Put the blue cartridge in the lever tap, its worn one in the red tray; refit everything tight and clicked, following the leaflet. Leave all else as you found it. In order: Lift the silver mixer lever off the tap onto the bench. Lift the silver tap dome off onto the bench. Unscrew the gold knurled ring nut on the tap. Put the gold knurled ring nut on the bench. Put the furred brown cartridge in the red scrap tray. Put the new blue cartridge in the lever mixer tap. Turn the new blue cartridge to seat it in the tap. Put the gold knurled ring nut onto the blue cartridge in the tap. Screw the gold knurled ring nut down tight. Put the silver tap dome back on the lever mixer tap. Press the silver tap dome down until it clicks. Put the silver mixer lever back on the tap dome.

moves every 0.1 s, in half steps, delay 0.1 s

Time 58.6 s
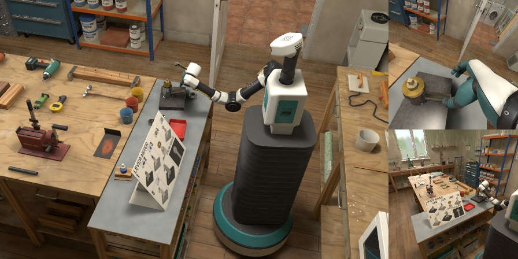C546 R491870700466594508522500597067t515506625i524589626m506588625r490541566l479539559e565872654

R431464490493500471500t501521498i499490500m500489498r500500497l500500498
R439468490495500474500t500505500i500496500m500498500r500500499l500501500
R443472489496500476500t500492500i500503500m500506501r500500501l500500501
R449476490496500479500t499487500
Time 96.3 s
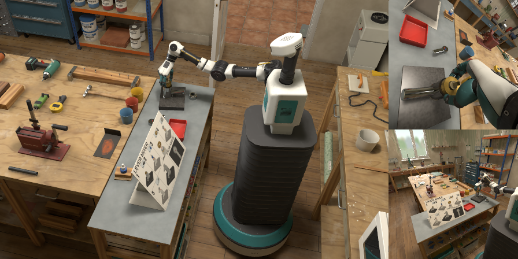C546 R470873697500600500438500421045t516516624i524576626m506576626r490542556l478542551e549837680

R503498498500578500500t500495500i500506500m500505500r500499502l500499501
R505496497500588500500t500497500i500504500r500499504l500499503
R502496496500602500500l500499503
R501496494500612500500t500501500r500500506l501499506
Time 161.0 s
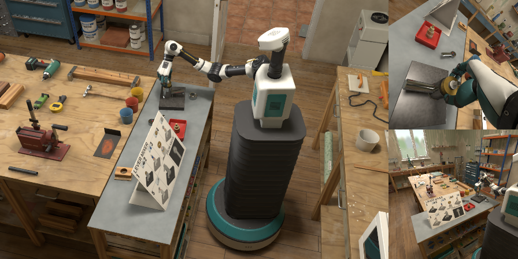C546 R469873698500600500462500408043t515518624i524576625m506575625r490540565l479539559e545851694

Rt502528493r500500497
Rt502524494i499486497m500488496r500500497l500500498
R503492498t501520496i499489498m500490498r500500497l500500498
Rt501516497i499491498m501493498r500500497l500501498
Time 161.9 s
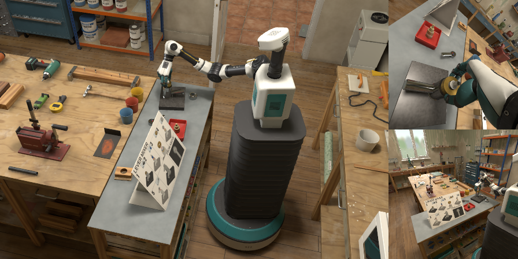C546 R469873697500600500461500408043t515517625i524576625m506575626r491541557l479541552e545851694

R502494499500528500500t501513498i499492499
R502494499502560499500t501515498i499491499m500493498r500502499
R502494499502590499500
R503494498501608502500
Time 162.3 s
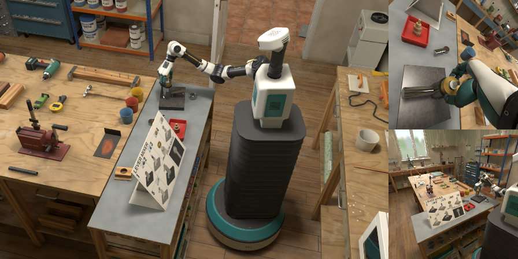C546 R469873698501600500436501423043t515518625i524576626m506575625r490542556l478542551e550855696

R502494496501614502500t501513498i499492499
R502494496501614502500t501512498m500494499
R501494497500612500500t501510498i499493499m500495499
R501494497502610499500i499494499
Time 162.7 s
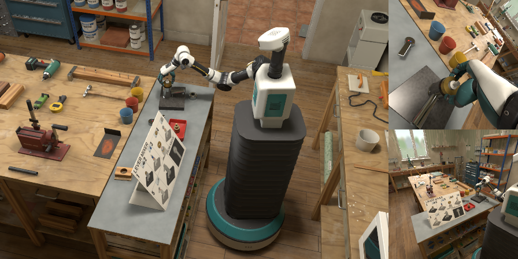C546 R470873698500600500400500490043t515517625i524576626m506575626r490543556l478542551e559866692

R501494497502610499500t501509499i499495499m500496499
R502494496502612499500t501511499
R502494496502614499500t502513498i499495499m500496499
R501494497503616498500t502514498i499494499
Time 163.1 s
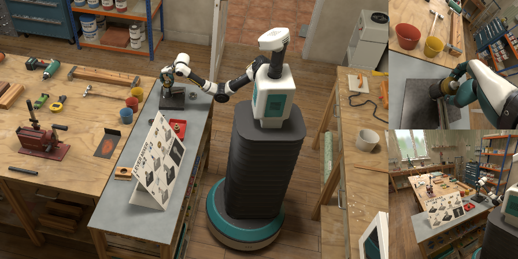C546 R470873698500600499422500563043t514516625i524575626m506574625r490543556l478542551e554872672

R500494496502616496500t502513498
R500494496502600499500
R501494497502572499500t503512498
Rt502506499i499497499m500497499
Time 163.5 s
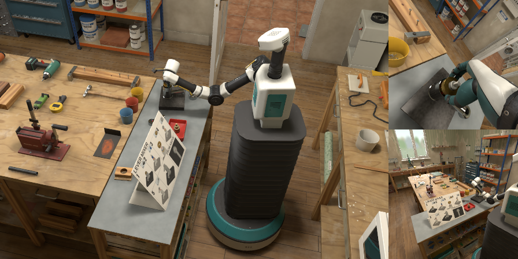C546 R470873698499600500485500599043t513517624i524575625m506575626r490543556l478542551e543865658

R501494497501496497500t501500500i500501500m500499500
R501494497499452498500t501498500i500502500m500502500
R502496496499416498500t501496500i500504500m500504500
R503498498499392498500t500495500i500506500m500507500r500499502l500499501
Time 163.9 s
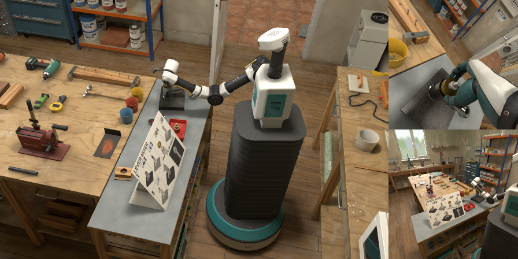C546 R469873698500600500473500596047t514514624i524576625m506576626r490543556l478542551e542864658

R503498498500386500500t500497500m500505500r500497503l500500503
R502496499498384501500t501500500i500502500r500498506l500499503
R501498497497388499500r500499504l501498506
R502498496497388499500
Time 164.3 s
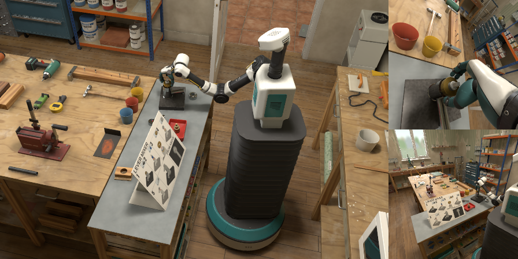C546 R469873698500600501413500549055t514511624i524581625m506582626r490540561l478541554e553871670

R502498496497388499500r500500502l500500503
R503498498497388499500t500501500r500500502l500500502
R503496498497386499500r500500502
R503496498497386499500r500500502
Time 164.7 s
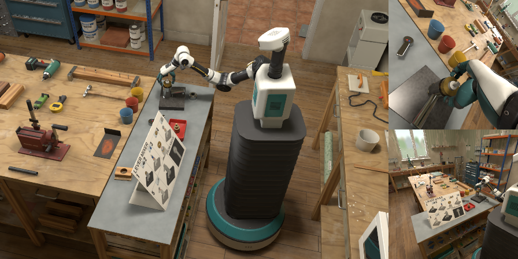C546 R469873698501600501404501474054t515512624i524581625m506582626r490540564l478539559e559867691

R502496499497384499500r500500502
R501496497496394500500t500505500i500495500m500495500
R502494496496420500500
R504494495498456501500t500505500i500495500m500494500
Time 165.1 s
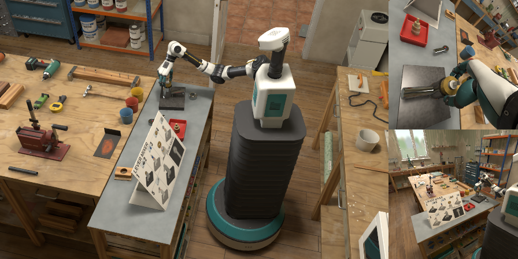C546 R469873698500600500448500415049t515515624i524578625m506579626r490540566l478539559e550855696

R505496497500498500500i500499500m500498499
R503496498500538500500t501518497i499492499m500492498r500500498l500500498
R503496501502578499500t503532491i499486497m500487495r500500497l501500497
R503496498502604499500t504535490i498484497m500484495r500500497
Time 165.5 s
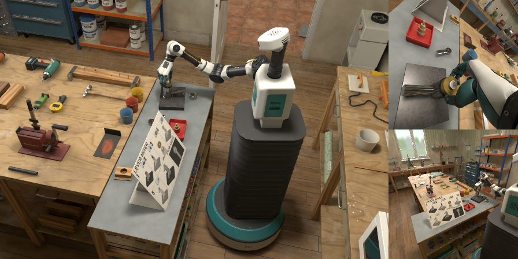C546 R469873698501600500443501418043t514518624i524576625m506575625r490540564l478539558e549853696

R502496496500614500500t504532491i498482496m499483495r500500497l501501497
R501496494501616502500t504527493i498485497m500486496r500500497
R501496494501614502500t504523495i499488498m500489498r500500497l500500498
R500496496503612501500t504516497i499492499m500493499r500500497l500500498
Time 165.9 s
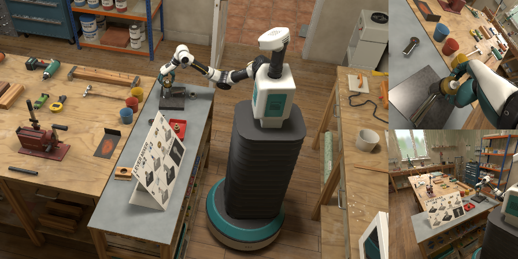C546 R470873698501600500402501483042t513518624i524575625m506575625r490540561l479540555e559865693

R500496496502610499500t504512498i499494499m500495499l500500498
R500496496502612499500t503508499i499496499m500497499r500501498l500501498
R500496496502614499500t503507499
R500496496502616499500t503510499r499502499l500501499
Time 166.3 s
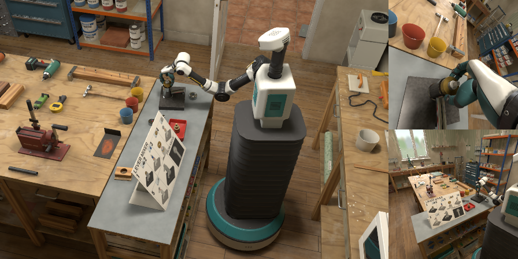C546 R470873698500600499417501556044t514516624i524575625m506575625r490541558l479541552e554872674

R500496496503616498500t504516498i499494500m500495499
R500496496503608498500t504522496i499491499m500492498
R500494496503586498500t504523496m500491498r500501499
R498494497502552499500t503515498i499494499m500494499
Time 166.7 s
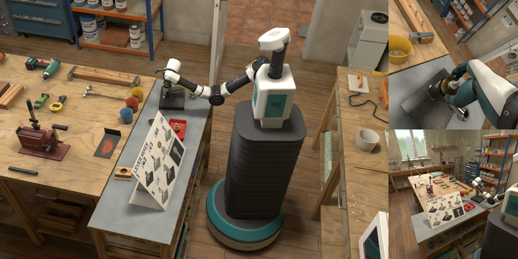C546 R470873698500600500480500598043t513517624i524575626m506575625r490542557l478541552e544866659

R499496498502510499500t502504500i500498500m500498500r500499500
R501496497500470500500t501498500i500501500m500501500r500499500
R501496497499430498500t501496500i500504500m500503500
R501498497499400498500t501495500i500506500m500506500r500500501l500500501
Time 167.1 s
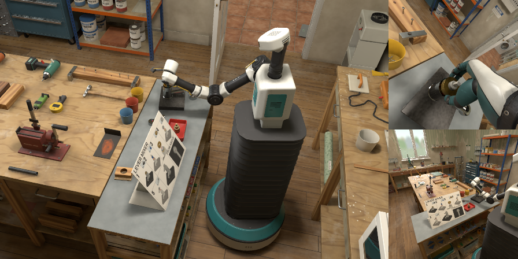C546 R469873698500600500479500598046t514515625i523576626m506576626r490542557l478541552e542864658

R502496499500388500500m500505500r500498503l500499504
R503496498500384500500t501499500r500499506l500499503
R503496498498386501500m501501500
R503496498498388501500r500500502l501498503
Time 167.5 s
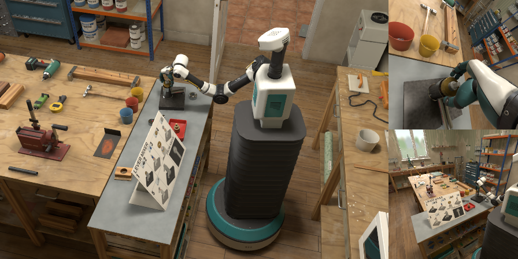C546 R469873698501600501417500555055t514511625i523581626m506581626r490540561l478540555e551871668

R502496496498390501500r500500502
R502496496497390499500r500500502l501499503
R502496496497386499500t500501500r500500502
R502494499497384499500r500500502
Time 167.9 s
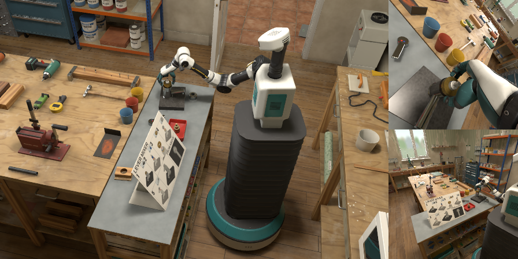C546 R469873697501600501402501482055t515512624i523581626m507581626r490540564l479539558e559868689

R502496499497384499500l500500501
R502496499497386499500t500505500i500495500m500495500
R502494499497410502500
R502494496497438502500t500505500i500495500m500494500
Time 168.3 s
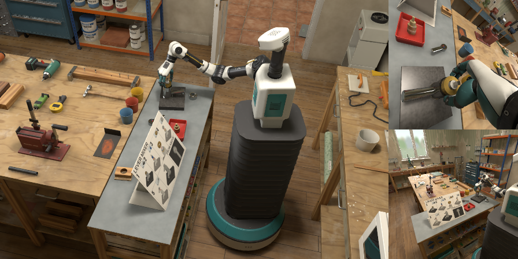C546 R469874698501600501444501417049t515515625i523579626m507579626r490540566l479539559e551856696

R503494498498470501500t500504500i500496500
Rt501512498i500493499m500495498r500500499
R503496498502498499500t502526494i499488497m499489496r500500497l500501498
Rt502532491i498484496m499485495l501500497
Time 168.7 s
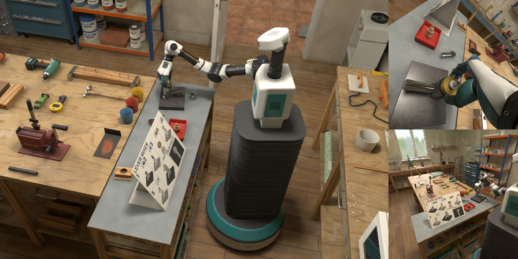C546 R469873698500600500461500408043t515517624i524576626m506575625r490540565l479539559e545851694

R502494496500500500500t502527493i498486497m500487496r500500497l501501497
R503494498500508500500t501522495i499489498m500490497r500500497l501501497
R502496499500524500500t501519496i499490499m500491498r500500497
R502496499500550500500t501516497i499492499m500493498r500500497l500500498
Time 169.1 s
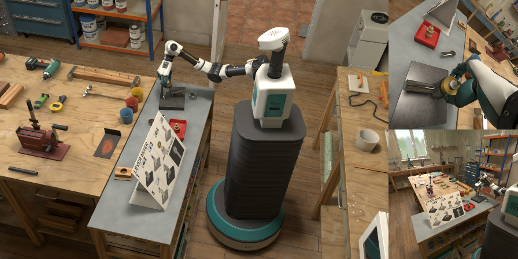C546 R469873698501600500458500409042t515518624i524575625m506575625r490540561l479540555e546851694

R502496499501582502500t501513498i499493499m500494499r500501497l500500498
R502496499503604501500t501510498i499494499m500495499l500500498
R503496498500614500500t500509498i499495499m500496499r500501498l500501498
R501496497500614500500
